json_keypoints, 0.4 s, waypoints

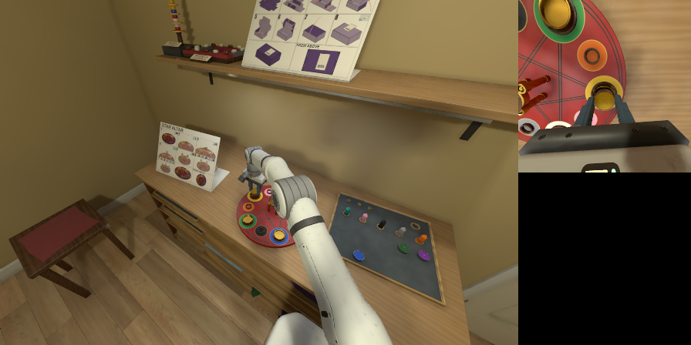R 527 575 59, 1 1 -100, 0 100 1, 37. Base. Camera -6 197 743, 63 42 -65, 55 -83 0
{"arm": {"points": [526.4, 573.3, 178.5, 527.5, 546.2, 58.2, 527.4, 602.9, 58.8]}, "base": [0.0, 0.0, 0.000]}

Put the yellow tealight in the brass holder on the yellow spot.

{"arm": {"points": [527.1, 572.8, 168.2, 528.1, 547.0, 47.9, 528.0, 601.0, 48.5]}, "base": [-0.1, 0.0, 0.000]}
